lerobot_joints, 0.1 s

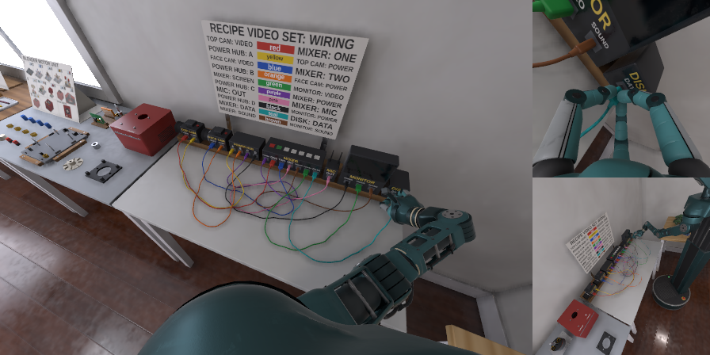R joints 80 49 49 47 -95 8, 351 -600 79, 65 -54 -54, -35 -84 42, 7, tips 0 -16 151, 2 1 147, -15 8 151. Torso joints 644. Base. Head -18 50. Camera 102 -22 685, 62 -20 -76, -30 -95 0
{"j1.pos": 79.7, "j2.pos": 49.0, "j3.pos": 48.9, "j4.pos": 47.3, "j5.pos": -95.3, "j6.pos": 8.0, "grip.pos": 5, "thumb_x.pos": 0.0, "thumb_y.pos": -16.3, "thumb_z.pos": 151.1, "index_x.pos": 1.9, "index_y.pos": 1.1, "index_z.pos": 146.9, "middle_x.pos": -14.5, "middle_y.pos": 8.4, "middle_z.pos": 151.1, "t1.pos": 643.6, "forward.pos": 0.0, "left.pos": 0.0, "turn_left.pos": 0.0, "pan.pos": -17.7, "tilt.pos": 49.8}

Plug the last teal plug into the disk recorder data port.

{"j1.pos": 79.2, "j2.pos": 50.1, "j3.pos": 46.6, "j4.pos": 47.2, "j5.pos": -94.0, "j6.pos": 7.2, "grip.pos": 0, "thumb_x.pos": 0.0, "thumb_y.pos": -5.8, "thumb_z.pos": 146.6, "index_x.pos": -3.7, "index_y.pos": -1.9, "index_z.pos": 143.3, "middle_x.pos": -1.5, "middle_y.pos": -1.1, "middle_z.pos": 144.1, "t1.pos": 643.6, "forward.pos": 0.0, "left.pos": 0.0, "turn_left.pos": 0.0, "pan.pos": -17.7, "tilt.pos": 49.8}
